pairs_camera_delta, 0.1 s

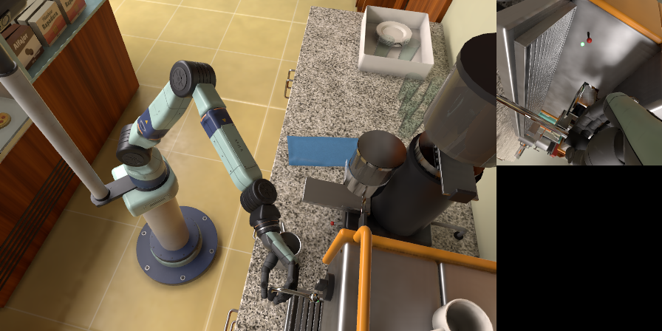R 54 299 744, -38 86 -36, 92 32 -20, 14, tips 15 32 125, 21 62 126, 4 61 125, -12 61 122, -28 65 109. Camera 1902, 0 -55 -83

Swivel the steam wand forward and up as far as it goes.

position x=-1 y=-1 z=-1 rotation rx=+0.5 ry=-0.4 rz=+0.3 grip=-14 thumb thumb_x=+0 thumb_y=+5 thumb_z=-2 index index_x=+0 index_y=-3 index_z=-1 middle middle_x=+0 middle_y=-1 middle_z=-1 ring ring_x=+0 ring_y=-5 ring_z=+0 little little_x=+0 little_y=-7 little_z=+0
